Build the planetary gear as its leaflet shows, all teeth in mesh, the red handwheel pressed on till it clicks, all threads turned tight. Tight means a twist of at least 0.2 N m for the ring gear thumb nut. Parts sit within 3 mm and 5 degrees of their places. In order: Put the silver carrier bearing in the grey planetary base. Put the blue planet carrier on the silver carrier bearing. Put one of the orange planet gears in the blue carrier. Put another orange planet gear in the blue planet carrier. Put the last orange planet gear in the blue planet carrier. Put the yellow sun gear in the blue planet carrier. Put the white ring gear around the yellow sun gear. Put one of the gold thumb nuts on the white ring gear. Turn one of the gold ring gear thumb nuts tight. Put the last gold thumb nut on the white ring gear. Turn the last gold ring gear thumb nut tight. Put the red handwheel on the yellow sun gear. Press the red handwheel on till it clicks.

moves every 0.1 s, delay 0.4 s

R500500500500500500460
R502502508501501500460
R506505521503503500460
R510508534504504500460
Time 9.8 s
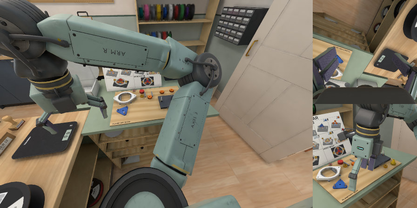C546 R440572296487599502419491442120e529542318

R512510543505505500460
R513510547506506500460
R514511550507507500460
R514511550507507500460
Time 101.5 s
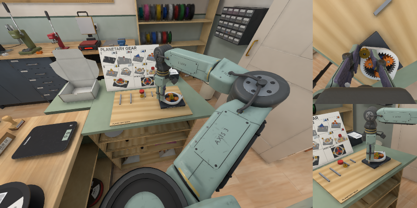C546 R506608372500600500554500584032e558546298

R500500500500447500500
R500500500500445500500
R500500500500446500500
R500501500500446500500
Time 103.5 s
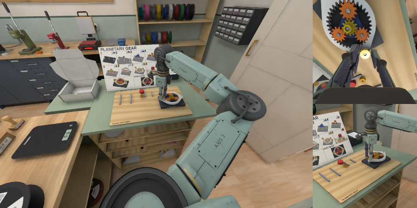C546 R506608372500600500475500403031e561563302

R500499500500444500500
R500500500500446500500
R500501500500446500500
R500500500500445500500
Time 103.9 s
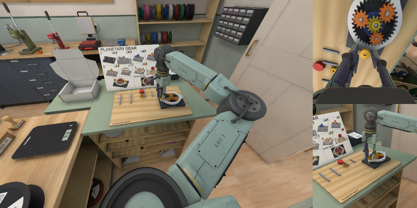C546 R506608372500600500555500416031e561564302

R500500500500445500500
R500500500500449500500
R500500500500468500500
hold
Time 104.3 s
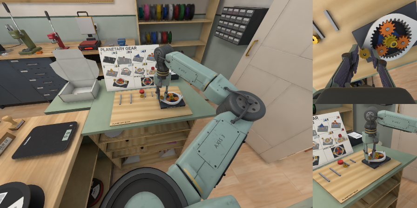C546 R506608372500600500599500485031e561565303

hold
R500500500500500500490
hold
hold
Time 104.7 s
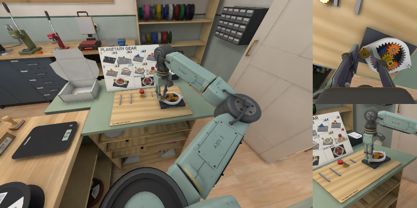C546 R506608372500600500586500551031e561568303

hold
hold
hold
R500500500500500500493
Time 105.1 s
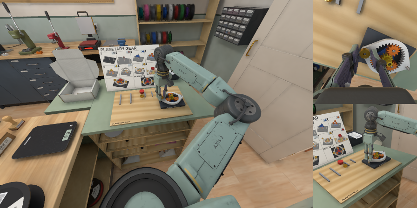C546 R506608372500600500585500553027e561568303

R500500500500500500504
hold
hold
hold
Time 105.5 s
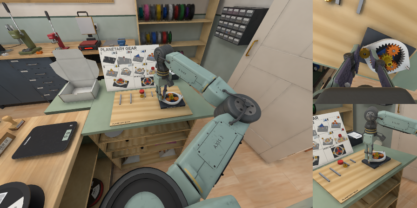C546 R506608372500600500585500553025e561568303

hold
R500500500500523500500
R500500500500545500500e500482495
R500500500500551500500e499474493
R500500500500553500500
R500500500500553500500
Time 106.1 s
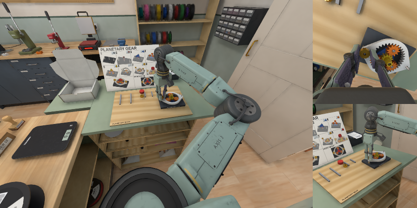C546 R506608372500600500588500548025e561568303

R500500500500554500500
R500500501500553500500
R500500501500552500500e498493499
R500500501500553500500
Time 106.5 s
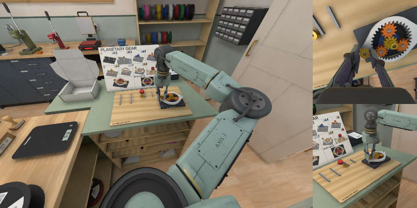C546 R506608372500600500596500472025e561560301

R500500500500552500500
R500500500500553500500
R500500500500554500500
R501500500500553500500e498493499
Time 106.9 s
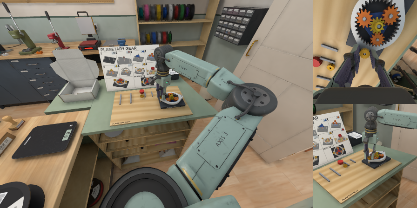C546 R506608372500600500546500411025e561556300

R501500500499553500500e500503502
R501500500499554500500e501505502
R500500500500554500500
R500500500500553500500e500503501
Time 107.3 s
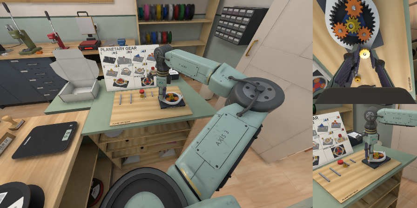C546 R506608372500600500469500405025e560551299

R501500500500553500500
R501500500500553500500e499495499
R501500500500553500500e501502501
R500500500500553500500e501503501
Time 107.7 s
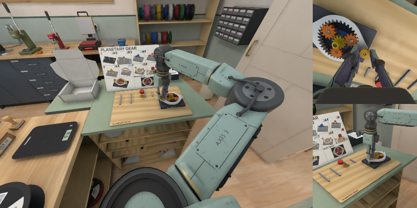C546 R506608372500600500409500457025e559551299

R500500500500553500500e499498499
R500500500500554500500e500501500
R500500500500555500500
R500500500499554500500e500501501
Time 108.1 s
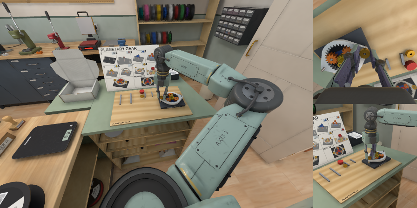C546 R506608372500600500406500535025e560551299

R500500500500551500500e501505502
R500500500500531500500
R500500500500512500500
hold
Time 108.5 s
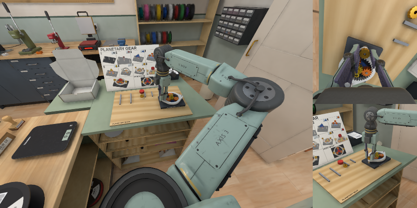C546 R506608372500600500460500592025e559551299

hold
R500500500500500500510
R500500500500500500508
hold
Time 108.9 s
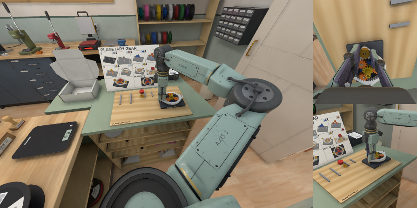C546 R506608372500600500497500600025e560552299

hold
hold
hold
R499485500
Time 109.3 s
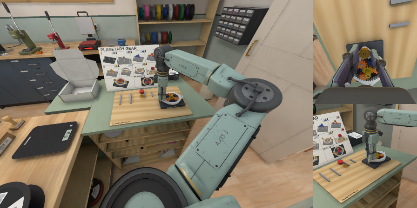C546 R506608372500600500497500600032e560552299

R496472500501499501504
R485477502506493501500
R474489505511488501500e500506503
R468498506512486500500e502518508
R468501506513486500500
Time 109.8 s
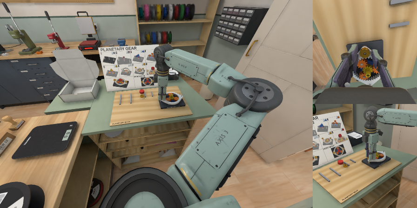C546 R506606372500600500497500600033e559550299

R469501505513487499500
R469501505513487499500
R469502505513487499500
R470502505512487498500
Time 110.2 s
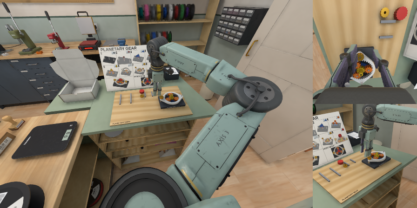C546 R496599373498599513483487598037e559552300

R474501504511489498500
R481501503508489497500
R491500502506475490500
R498500501504459481500
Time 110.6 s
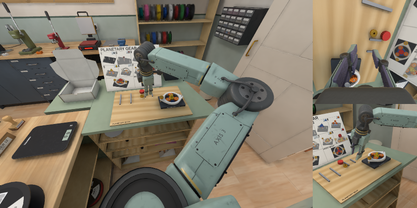C546 R482600376495595532463469588037e557553302

R500500500503453478500
R500500499503451477500
R501500500504451477500
R501500500503454478500
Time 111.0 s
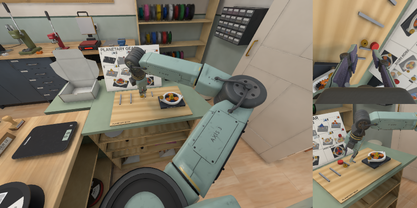C546 R474600377493590542439463570037e555552304

R500500500502471487500
R499500500501490496500
R500500500
hold
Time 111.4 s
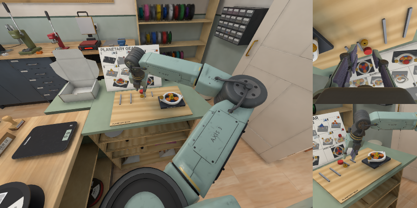C546 R474600377493590543401490506037e555552304

R500501500499501500500
R500504503496500499500
R499509507492500499500
R499514510487500498500
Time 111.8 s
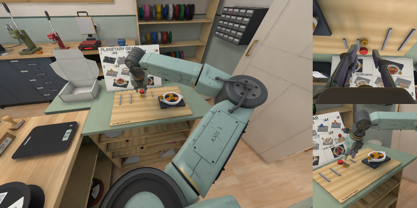C546 R474600377493590543402502480037e555552304

R498516511485500498500
R498517512484500498500
R498517512484500497500
R498517512485500497500
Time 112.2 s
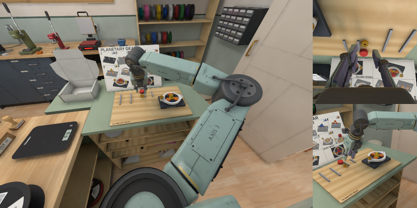C546 R474602378494593537402501481037e553553307

R498517510488500498500
R499516506492500499500
R500514502
R500508501
